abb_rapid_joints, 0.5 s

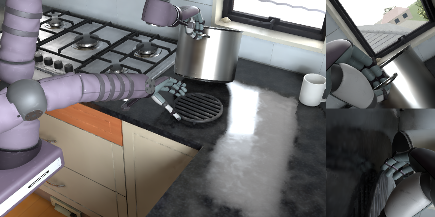R joints -57 84 16 48 132 -8 141, 377 603 19, 67 38 -64, -45 89 5, 114, tips 15 -24 137, 22 113 139, 4 108 140, -12 109 136, -28 110 119. L joints 87 -6 43 99 95 -40 -83, 380 718 241, 12 47 -87, 0 -88 -48, 0, tips 14 -41 138, 20 -47 140, 4 -44 139, -13 -43 136, -27 -43 120. Torso joints 510. Camera 907 -376 789, -42 70 -58, 85 52 1
T_ROB_R: MoveAbsJ [-56.9,84.2,15.6,48.4,132.1,-7.7,141.2], vmax, fine, tool0;
T_ROB_R: g_MoveTo 114.2;
T_ROB_R: Set_thumb [15.2,-24.5,137.4];
T_ROB_R: Set_index [21.9,113.3,139.5];
T_ROB_R: Set_middle [3.9,108.4,140.5];
T_ROB_R: Set_ring [-12.5,108.9,135.9];
T_ROB_R: Set_little [-28.0,110.0,118.7];
T_ROB_L: MoveAbsJ [87.3,-6.2,43.2,99.1,95.3,-39.6,-83.2], vmax, fine, tool0;
T_ROB_L: g_MoveTo 0.0;
T_ROB_L: Set_thumb [13.8,-40.6,138.2];
T_ROB_L: Set_index [19.8,-47.1,140.5];
T_ROB_L: Set_middle [4.2,-44.1,138.8];
T_ROB_L: Set_ring [-12.6,-43.1,136.1];
T_ROB_L: Set_little [-26.8,-43.0,119.8];
Set_torso [510.0];

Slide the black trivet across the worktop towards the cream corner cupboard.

T_ROB_R: MoveAbsJ [-48.9,90.6,19.2,37.1,130.5,-7.3,131.6], vmax, fine, tool0;
T_ROB_R: g_MoveTo 113.4;
T_ROB_R: Set_thumb [15.4,-21.1,139.0];
T_ROB_R: Set_index [20.9,107.6,141.4];
T_ROB_R: Set_middle [3.6,106.8,140.4];
T_ROB_R: Set_ring [-12.5,103.9,135.9];
T_ROB_R: Set_little [-28.0,105.7,120.9];
T_ROB_L: MoveAbsJ [87.3,-6.5,43.1,99.0,95.8,-39.5,-83.7], vmax, fine, tool0;
T_ROB_L: Set_thumb [18.6,-66.6,126.2];
T_ROB_L: Set_index [18.6,-31.2,132.2];
T_ROB_L: Set_middle [4.5,-39.7,136.3];
T_ROB_L: Set_ring [-11.2,-37.4,132.4];
T_ROB_L: Set_little [-27.1,-46.3,121.5];
